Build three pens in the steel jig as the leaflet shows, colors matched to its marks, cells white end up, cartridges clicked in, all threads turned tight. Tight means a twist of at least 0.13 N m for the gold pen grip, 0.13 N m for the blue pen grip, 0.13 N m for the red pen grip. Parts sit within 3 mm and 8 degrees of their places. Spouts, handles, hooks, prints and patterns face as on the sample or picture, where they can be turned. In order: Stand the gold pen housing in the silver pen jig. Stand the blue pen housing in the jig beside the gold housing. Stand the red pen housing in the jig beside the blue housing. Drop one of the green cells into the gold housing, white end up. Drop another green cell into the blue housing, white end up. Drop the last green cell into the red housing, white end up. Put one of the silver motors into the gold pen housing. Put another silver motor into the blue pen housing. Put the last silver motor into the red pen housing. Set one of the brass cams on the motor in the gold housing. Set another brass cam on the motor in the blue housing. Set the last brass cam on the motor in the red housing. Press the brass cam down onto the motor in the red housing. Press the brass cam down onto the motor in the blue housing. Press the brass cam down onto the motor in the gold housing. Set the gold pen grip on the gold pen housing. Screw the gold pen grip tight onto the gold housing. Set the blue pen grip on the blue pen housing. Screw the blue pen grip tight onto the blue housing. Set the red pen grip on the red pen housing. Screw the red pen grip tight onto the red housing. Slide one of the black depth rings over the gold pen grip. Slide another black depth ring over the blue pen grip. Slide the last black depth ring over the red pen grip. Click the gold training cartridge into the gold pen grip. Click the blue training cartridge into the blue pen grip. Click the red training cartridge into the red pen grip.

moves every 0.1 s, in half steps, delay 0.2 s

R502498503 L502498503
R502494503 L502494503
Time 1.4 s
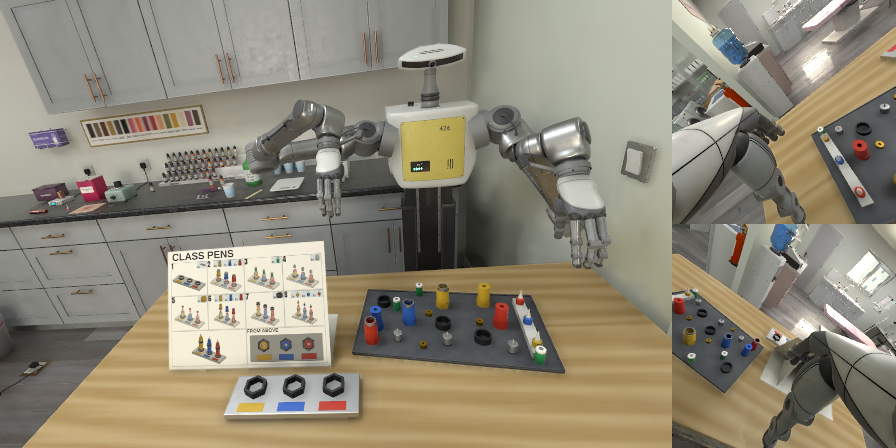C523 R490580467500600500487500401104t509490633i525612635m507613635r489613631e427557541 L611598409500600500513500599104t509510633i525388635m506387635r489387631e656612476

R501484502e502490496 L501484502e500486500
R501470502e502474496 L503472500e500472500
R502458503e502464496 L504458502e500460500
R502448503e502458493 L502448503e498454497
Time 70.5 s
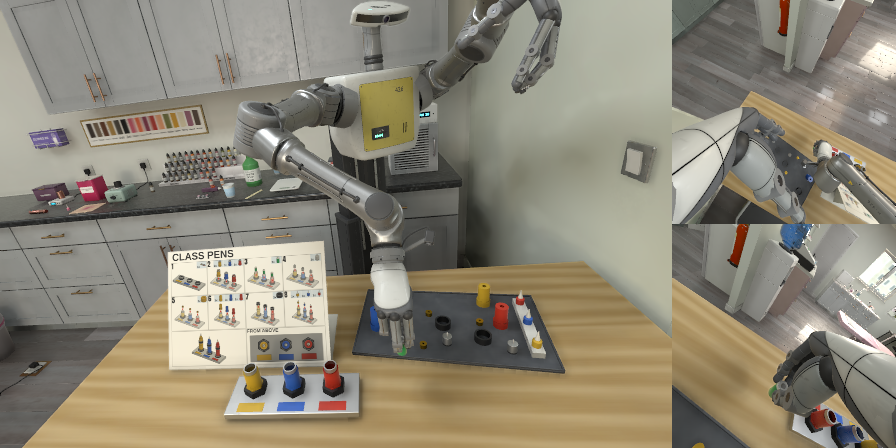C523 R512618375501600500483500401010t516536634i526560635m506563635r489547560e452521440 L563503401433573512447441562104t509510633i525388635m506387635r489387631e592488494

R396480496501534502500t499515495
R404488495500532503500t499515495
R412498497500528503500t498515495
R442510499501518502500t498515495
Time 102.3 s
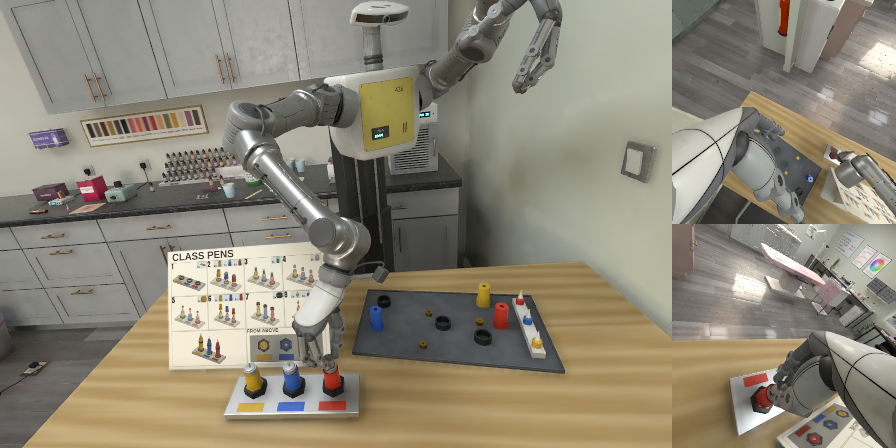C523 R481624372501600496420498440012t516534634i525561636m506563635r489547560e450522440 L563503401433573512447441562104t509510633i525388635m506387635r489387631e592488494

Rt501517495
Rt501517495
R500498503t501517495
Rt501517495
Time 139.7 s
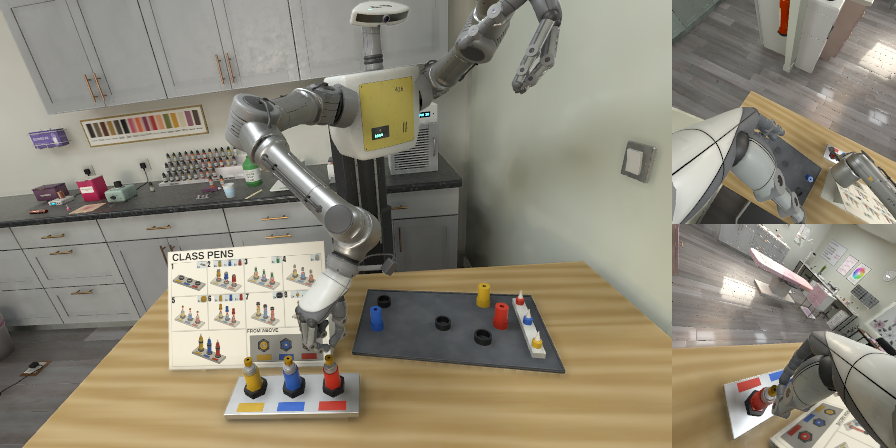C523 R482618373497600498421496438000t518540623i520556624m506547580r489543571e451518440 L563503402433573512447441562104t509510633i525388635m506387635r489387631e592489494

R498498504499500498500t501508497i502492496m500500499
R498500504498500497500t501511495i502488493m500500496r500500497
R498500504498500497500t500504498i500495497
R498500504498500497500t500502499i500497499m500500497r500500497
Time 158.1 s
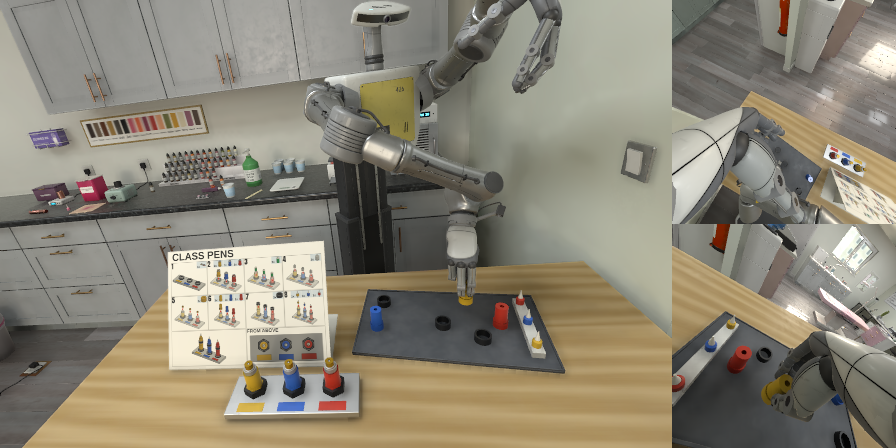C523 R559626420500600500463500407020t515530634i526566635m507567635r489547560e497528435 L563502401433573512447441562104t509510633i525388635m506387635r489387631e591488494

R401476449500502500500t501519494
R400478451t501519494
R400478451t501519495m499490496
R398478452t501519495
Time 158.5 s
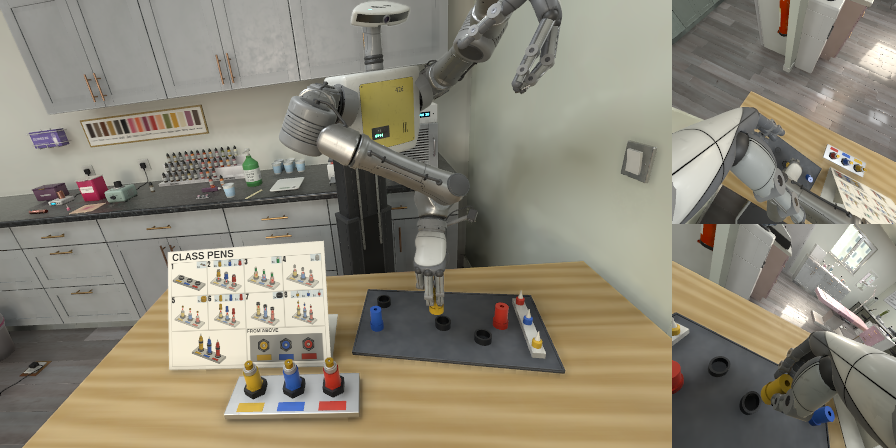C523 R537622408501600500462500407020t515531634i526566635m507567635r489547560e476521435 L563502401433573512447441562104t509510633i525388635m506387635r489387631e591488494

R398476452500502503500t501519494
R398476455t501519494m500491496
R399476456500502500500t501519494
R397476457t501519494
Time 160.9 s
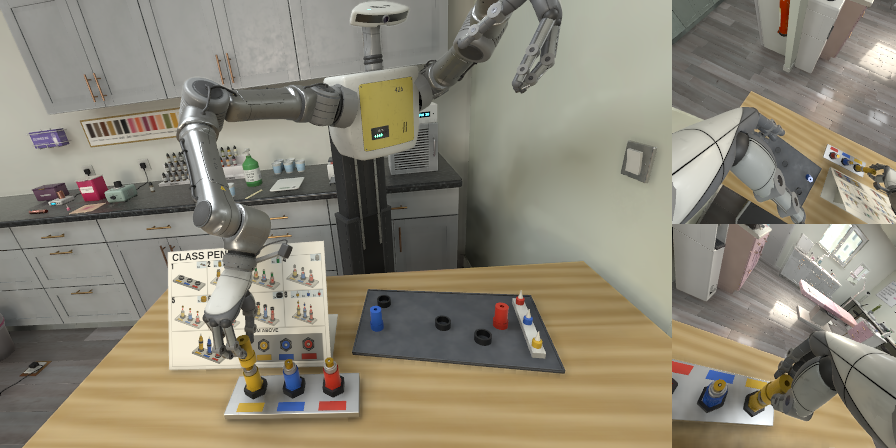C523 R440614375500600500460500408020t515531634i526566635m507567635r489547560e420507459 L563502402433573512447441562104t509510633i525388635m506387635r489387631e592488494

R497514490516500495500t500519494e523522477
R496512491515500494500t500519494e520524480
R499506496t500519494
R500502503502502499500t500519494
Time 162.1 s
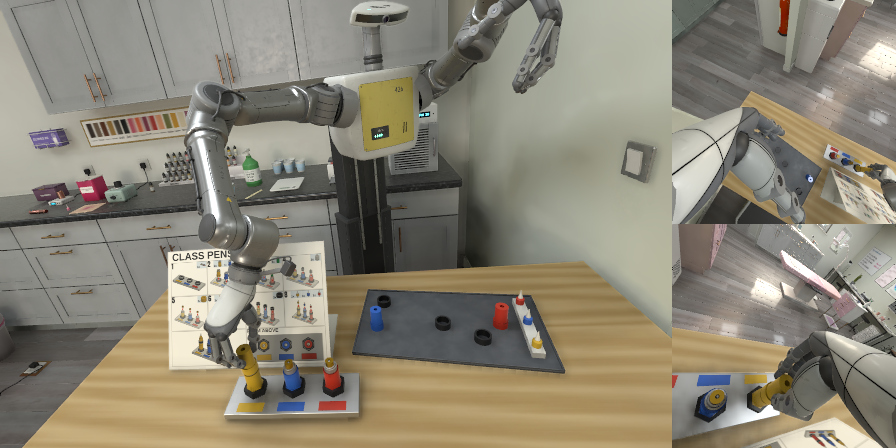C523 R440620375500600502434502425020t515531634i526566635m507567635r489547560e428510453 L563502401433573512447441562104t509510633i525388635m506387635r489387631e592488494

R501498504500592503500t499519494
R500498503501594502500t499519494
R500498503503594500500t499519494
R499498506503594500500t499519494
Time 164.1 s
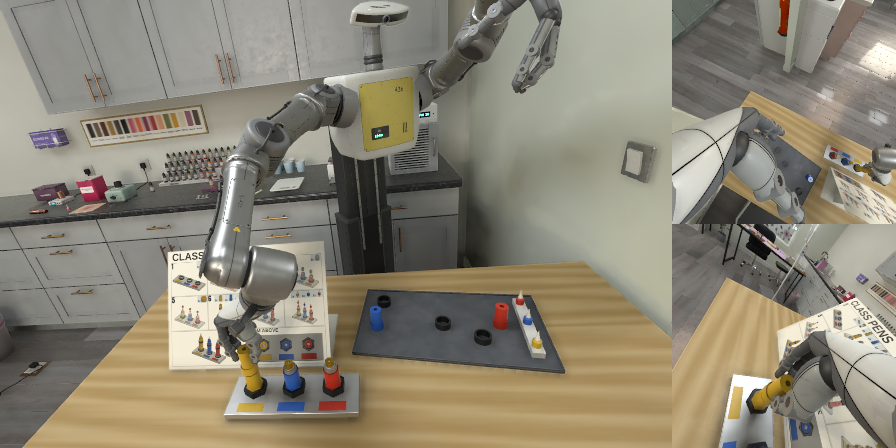C523 R440620375500600501409499541028t515526634i526570635m507571635r489547560e452529440 L563502401433573512447441562104t509510633i525388635m506387635r489387631e592488494

R500492507500392500500m500502500r500497507
R502494506499392498500t500502500r500497507
R502496503499390498500r500499505
R502498503500388497500r500500504
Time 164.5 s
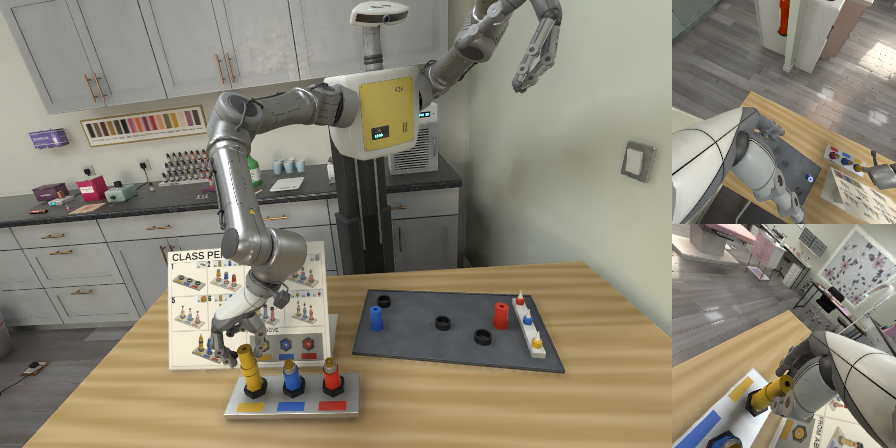C523 R440620375499600500406499466030t515527634i526573635m507573635r489544567e437514447 L563502402433573512447441562104t509510633i525388635m506387635r489387631e592488494

R502496503500392497500r500500503
R500494503499406498500
R500494503499424498500e473492523
R501496504499432498500
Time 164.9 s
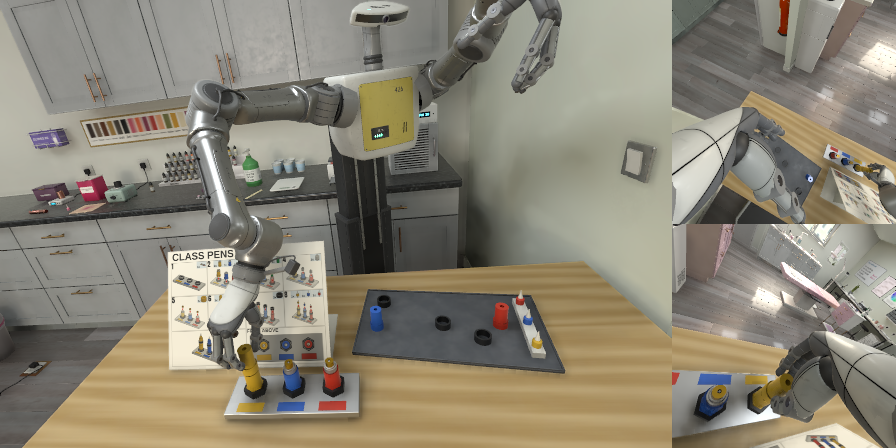C523 R440620375499600501457500410030t515528634i526573635m507573635r489544571e424509456 L562502401433573512447441562104t509510633i525388635m506387635r489387631e592488494

R500496500499452498500e492504506
R497496500499478498500
hold
hold
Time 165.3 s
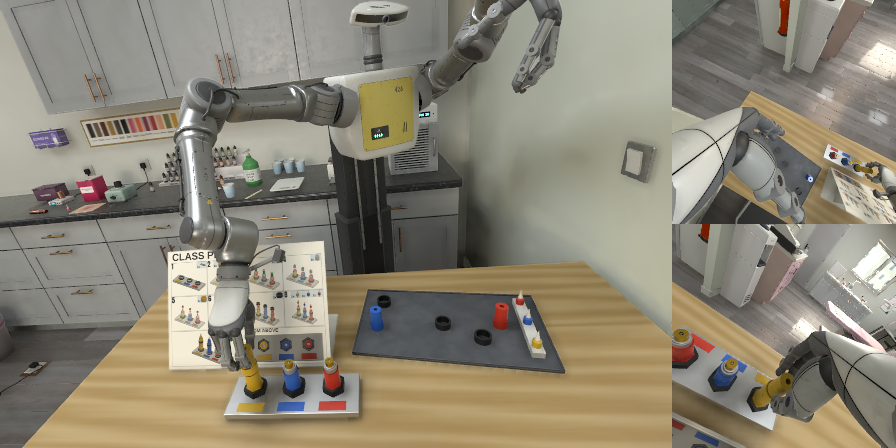C523 R440620375499600501490501400030t515528634i526573635m507573635r489544571e422508458 L563502401433573512447441562104t509510633i525388635m506387635r489387631e592488494

hold
hold
hold
R504496505
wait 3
R503498508500494500500t500503500i500496500m500496500
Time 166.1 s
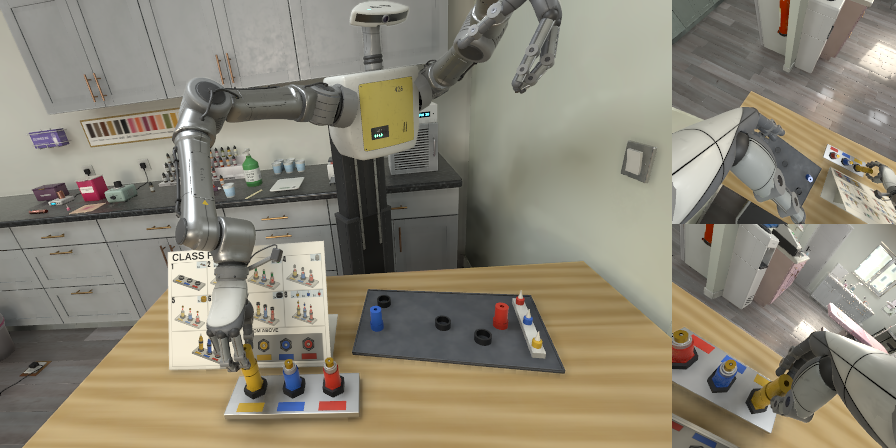C523 R440620375500600501490501400030t515528634i526573635m507573635r489544571e421508459 L563502401433573512447441562104t509510633i525388635m506387635r489387631e592488494

R503498508497488500500t501504500i500495500m500495500
Ri500495500m500495500
Rt500499500i500495500m500495500
Rt500501500i499499500m500499500
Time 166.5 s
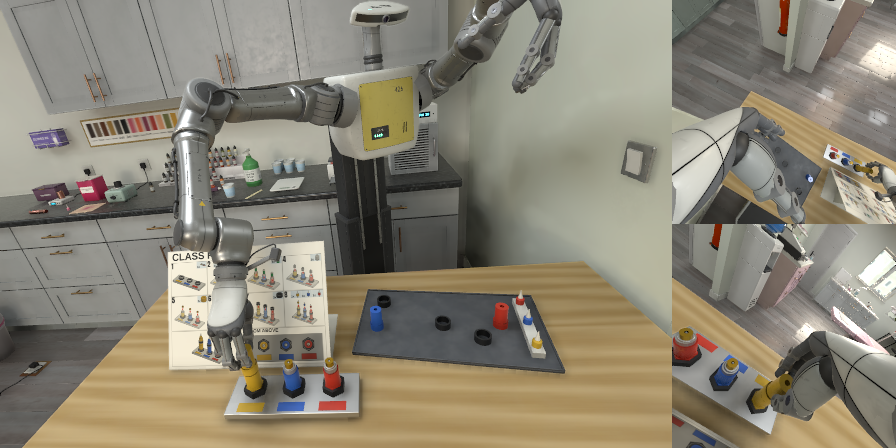C523 R440620375500600500495500400023t515530634i526569636m507569636r489544571e420508459 L563502401433573512447441562104t509510633i525388635m506387635r489387631e592488494

R504498505t501509498i499496499m500497498r500500499
Rt502519495i498494498m500494497r500500497
Rt502522493i498490497m500491496
R502498506501508502500t502521493r500500497
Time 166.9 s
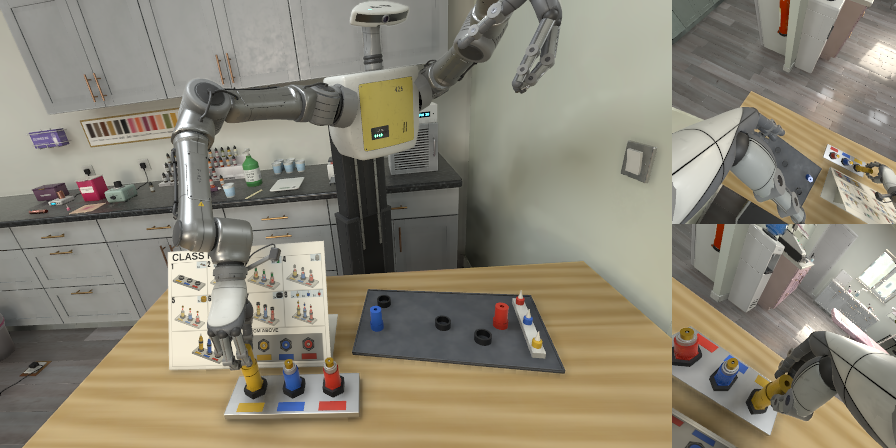C523 R440620375500600500495500400021t515531634i526568636m507568635r489544570e421508459 L563502401433573512447441562104t509510633i525388635m506387635r489387631e592488494

R502498506501518502500t502521494i499489496m499489496r500500497
R505498506502540499500t502520494r500500497
R504498505500562500500t501520494r500500497
R501498504498578501500t502521494m500490496r500501497
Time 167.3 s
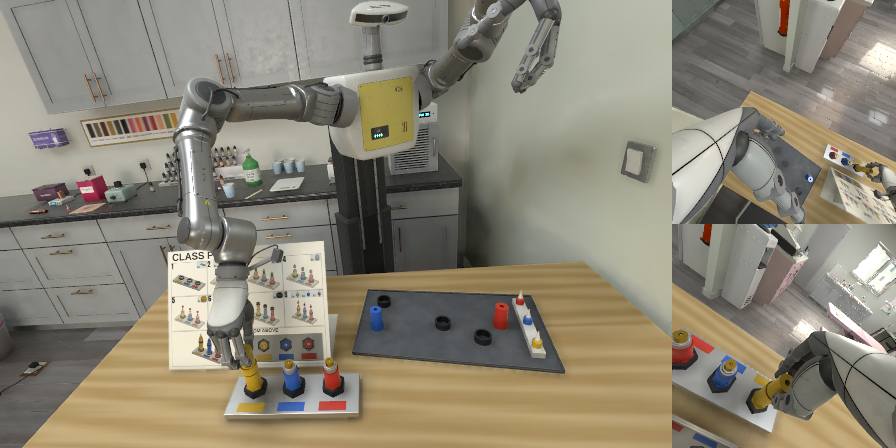C523 R441620375501600501481501402020t515532634i526567635m506568635r489544566e422507458 L563502402433573512447441562104t509510633i525388635m506387635r489387631e592488494

R502496503500592503500t501521494r500501497
R501498502501602502500t501521493r500501497
R502498503501606502500t501521493r500501498
R501498504501606502500t501521493i498490497
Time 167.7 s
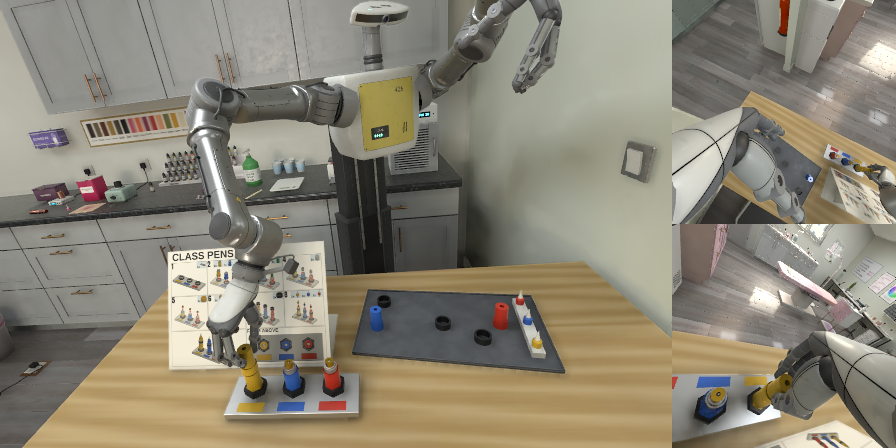C523 R440620375501600500426500433020t515531634i526567635m507567635r489545562e430510451 L563502402433573512447441562104t509510633i525388635m506387635r489387631e592488494

R501498504501606502500t501521493r500502499
R502498506501606502500t501521493
R502498506501606502500t501521493
R502498506500594500500t501520493
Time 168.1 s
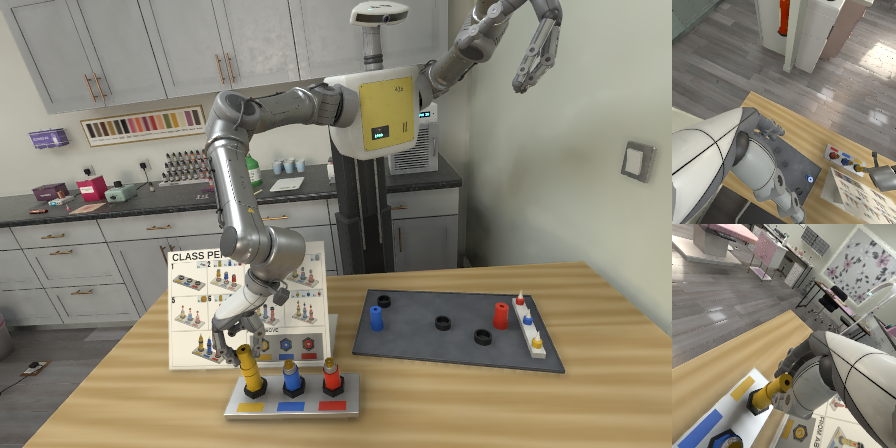C523 R440620375500600500400500503020t515532634i526567635m507568635r489547560e443519443 L563502401433573512447441562104t509510633i525388635m506387635r489387631e592488494

R503498508500554500500t501520494
R502498506500518500500t501521493
Rt501521493
Rt501521493
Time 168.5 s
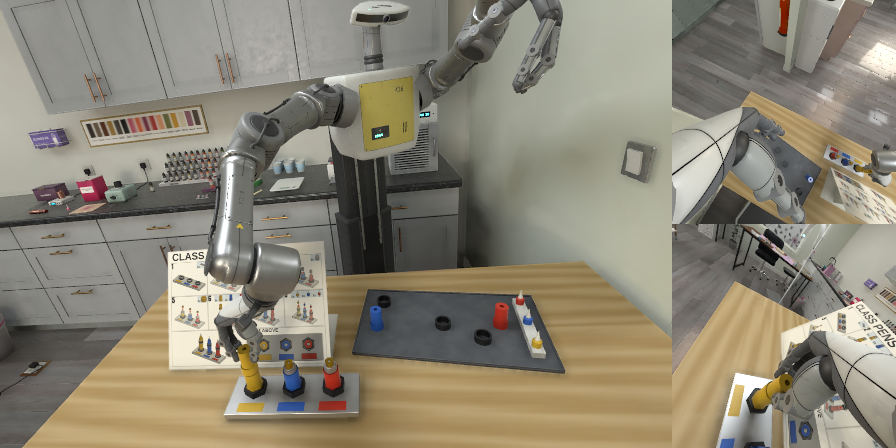C523 R440620375500600500411500545020t515532634i526567635m507568635r489547560e452528440 L563502401433573512447441561104t509510633i525388635m506387635r489387631e592488494

Rt501514497i499493498m500494498
R501498504500502500500t500503499i500498499m500498499
R501498504500504500500t500499500i500501500m500501500
hold
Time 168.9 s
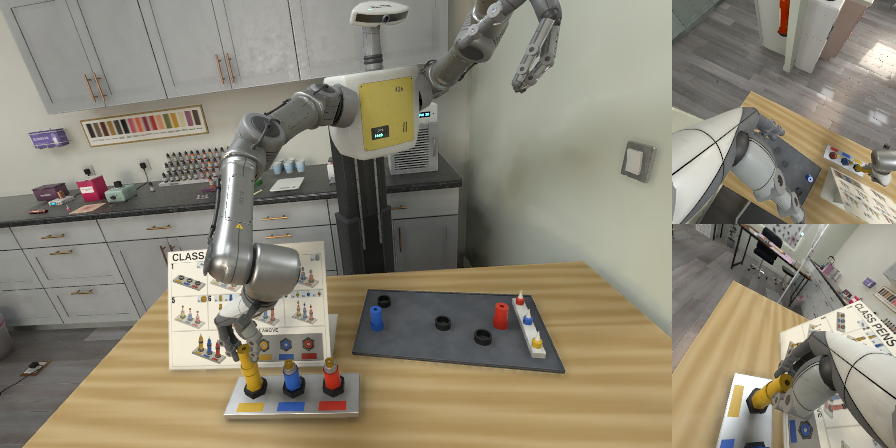C523 R440620375500600500411500546021t515531634i527567635m507568635r489547560e452529440 L563502401433573512447441562104t509510633i525388635m506387635r489387631e592488494

Ri500501500m500501500
Rt500499500i500501500m500501500
R501496504500488500500t500497500i500504500m500503500
R501496504500448500500m500503500
R501496504500412500500i500502500
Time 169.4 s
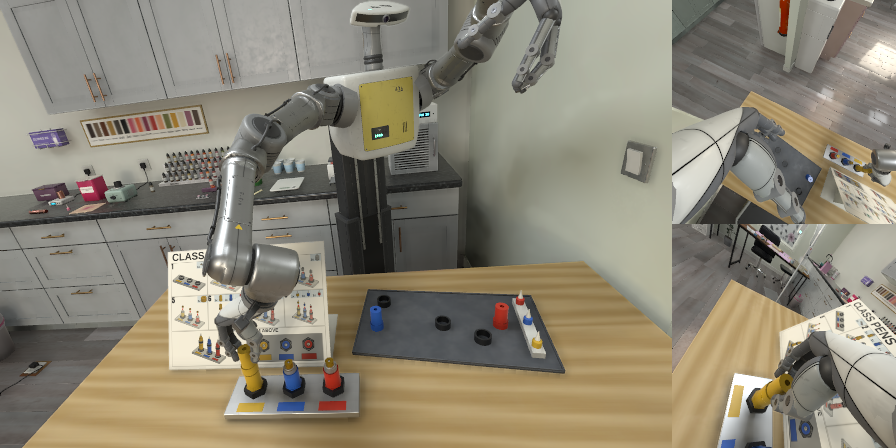C523 R440620375500600500411500546025t515529634i527569635m507570635r489547560e452529440 L563502401433573512447441562104t509510633i525388635m506387635r489387631e592488494

R501494504500396500500t500501500i499502500m500502500r500498505
R501494504500394500500t500501500r500497507
R502496503499394498500r500497507e444456532
R502496503499392498500r500499505
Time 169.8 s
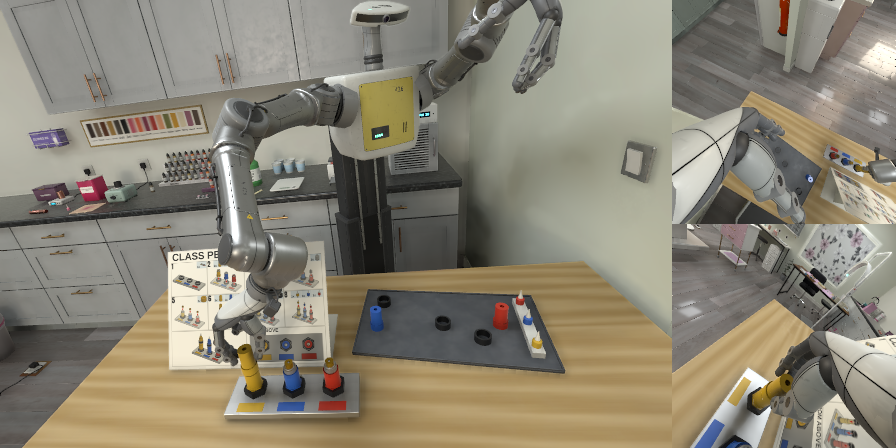C523 R440620375500600501401500485030t515527634i526573635m507573635r489546563e439516446 L563502401433573512447441562104t509510633i525388635m506387635r489387631e592488494

R502496503499392498500r500500504
R501496504499398498500r500500503
R501496504499414498500
R500496503499426498500e477494520
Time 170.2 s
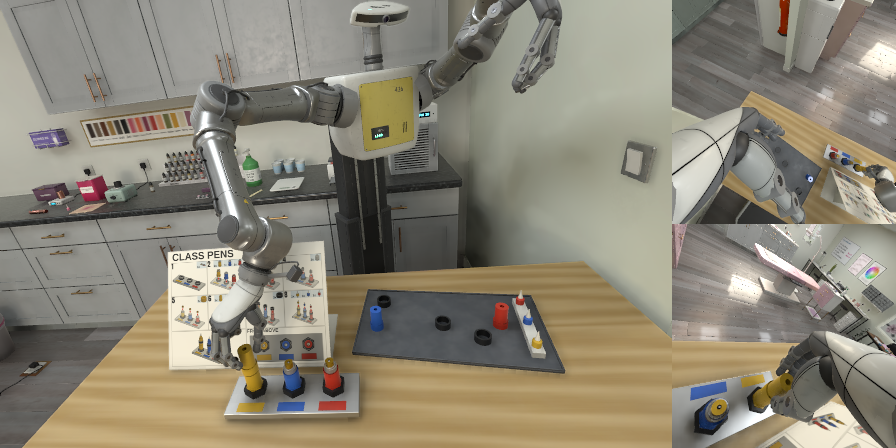C523 R441620375500600501441500420030t515528634i526574635m507574635r489544570e426509455 L563502401433573512447441562104t509510633i525388635m506387635r489387631e592488494

R500496503499436498500
R500494500497460500500
hold
hold
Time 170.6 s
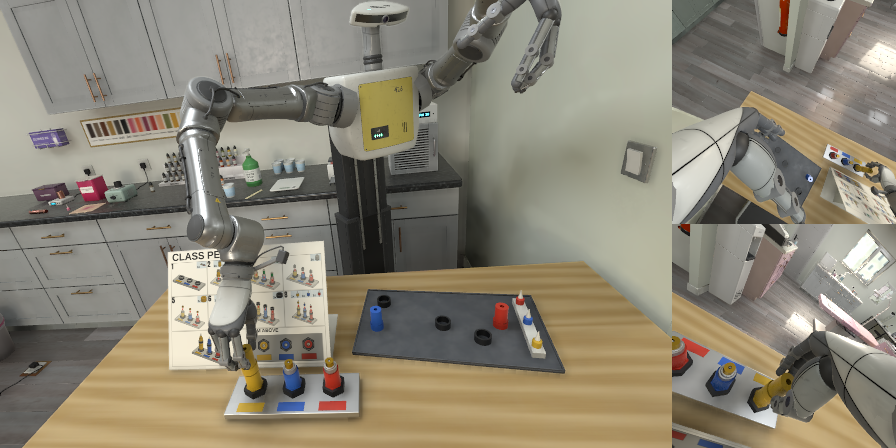C523 R441620376499600500490500401030t515528634i526574635m507574635r489544571e422508458 L563502401433573512447441562104t509510633i525388635m506387635r489387631e592488494

hold
R501496504500496500500t500501500i500498500m500498500
R501496504500490500500t501504500i500495500m500495500
Ri500495500m500495500
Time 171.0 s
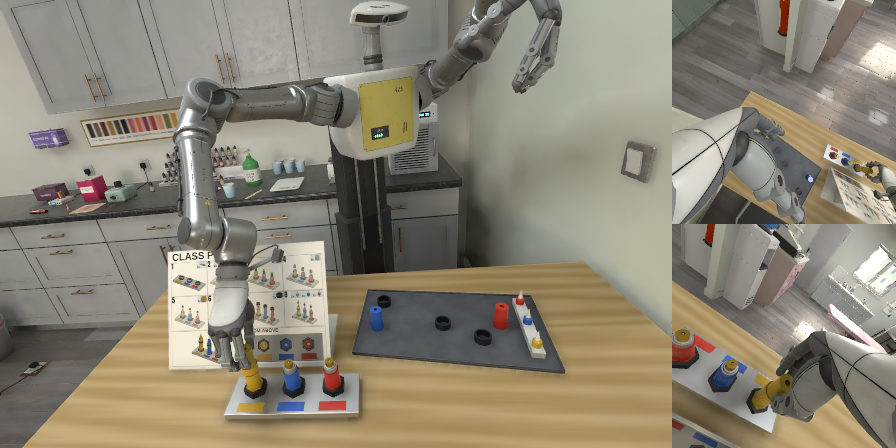C523 R441620375500600500491500400030t515528634i526574635m507574635r489544571e421508459 L563502401433573512447441562104t509510633i525388635m506387635r489387631e592488494

Rt501504500i500495500m500495500
Rt500499500i500494500m500498500
Rt500504499i500498499m500498499
Rt501513497i499495498m500495498r500500498
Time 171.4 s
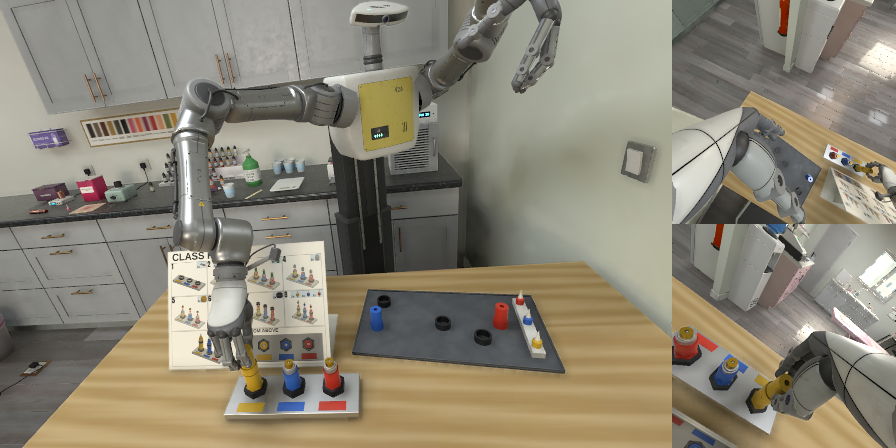C523 R440620375500600500495500400023t515530634i526569636m507569636r489544571e421508459 L563502401433573512447441562104t509510633i525388635m506387635r489387631e592488494

Rt502520494i498493497m500492496r500500497
R503498508500506500500t501515496i499494498m500494497r500500497e515500486
R503498508500518500500t501515496i499493498m499493497r500500497
R504498505500542500500t501515496i499492498r500500497e519504483
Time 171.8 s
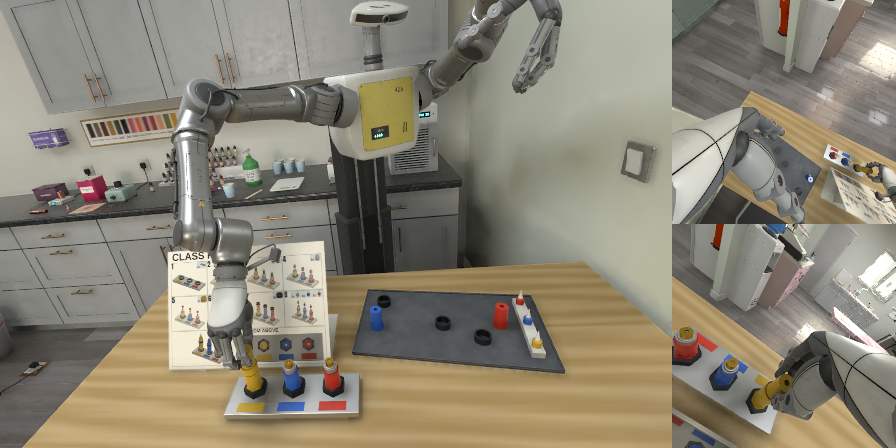C523 R440620375500600500495500400020t515532634i526568635m507568635r489544569e421508459 L563502401433573512447441562104t509510633i525388635m506387635r489387631e592488494

R502498503500564500500t501516495m500492497r500500497
R502498503498576501500t502519494i498490497m500490497r500501497
R502498503500590503500t502521494i498489497r500501497
R501498502501602502500t502520493m499490496r500501497
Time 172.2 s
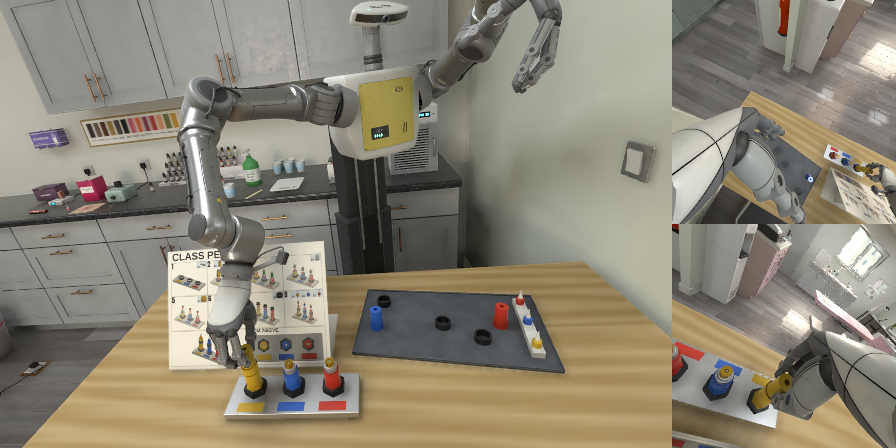C523 R440620375501600500462500408020t516532634i526568635m507568635r489544565e425508455 L563502402433573512447441562104t509510633i525388635m506387635r489387631e592488494

R501498502501606502500t502521494r500501497
R501498504501606502500t502521494m500490496
R502498506501606502500t502521493r500501499
R501498504501606502500t502521493r500501499
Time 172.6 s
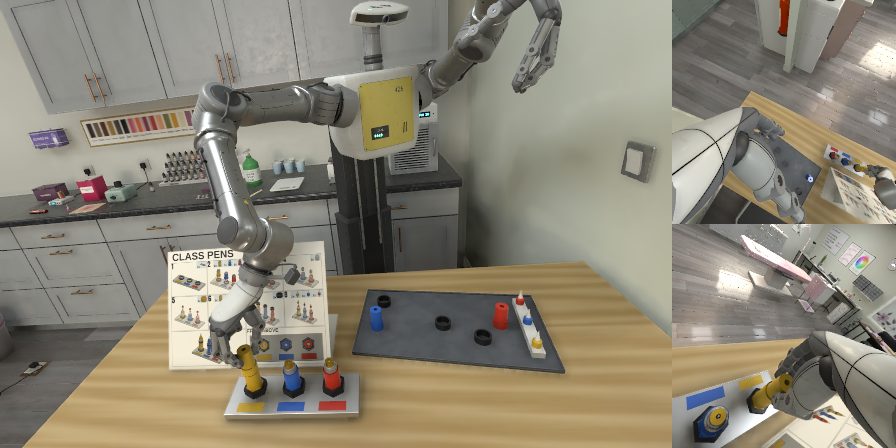C523 R440620375500600500410500456020t516532634i526567636m506567635r489545561e436514447 L563502401433573512447441562104t509510633i525388635m506387635r489387631e592488494

R501498504500606500500t502521493
R502498506500594500500t501521493
R503498508500556500500t501520493
Rt501520493
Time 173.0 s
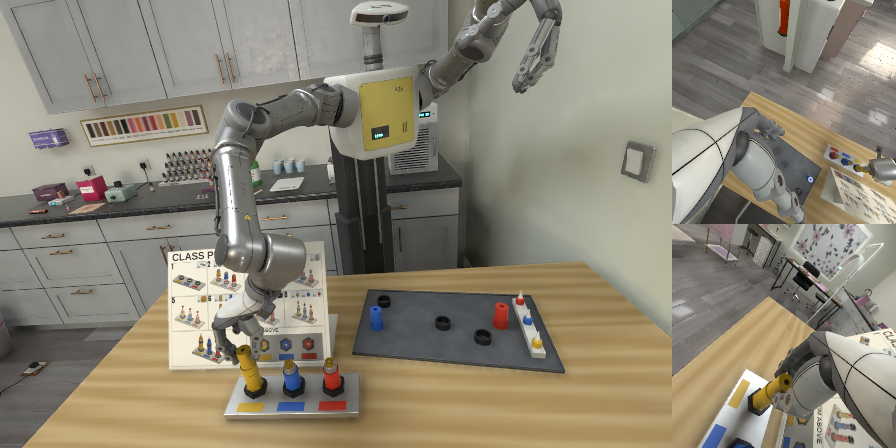C523 R440620375500600499405500530020t516532634i526567636m507568635r489546560e450527441 L563502401433573512447441562104t509510633i525388635m506387635r489387631e592488494

Rt501520493
Rt501521493
Rt501521494
Rt501519495i498490497m499491497
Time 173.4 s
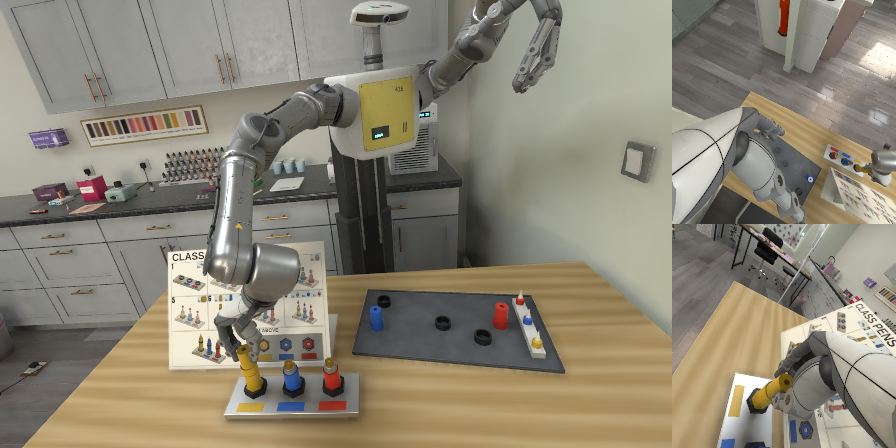C523 R440620375500600500411500545020t516532634i526567636m507568635r489546560e451529440 L563502401433573512447441562104t509510633i525388635m506387635r489387631e592488494

R501498504500502500500t500508498i499496499m500496499
R501498504500506500500t500500499i500501500m501500500
Rm500501500
Rt500500499i500501500
